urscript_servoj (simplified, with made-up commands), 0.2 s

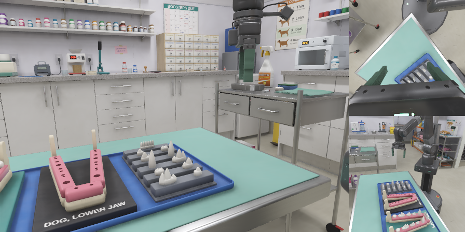R joints 30 20 103 0 57 -30, 353 -247 242, 0 0 -100, 0 100 0, 110. Torso joints 401. Base. Camera 422 377 269, 18 -96 -21, -98 -18 -2
servoj([0.5275, 0.3532, 1.7912, 0.0001, 0.9977, -0.5275])
rq_move(0)
set_torso([0.401])
set_base([0.000, 0.000, 0.0000])

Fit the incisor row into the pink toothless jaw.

servoj([0.5160, 0.3673, 1.7697, 0.0008, 1.0059, -0.5164])
rq_move(93)
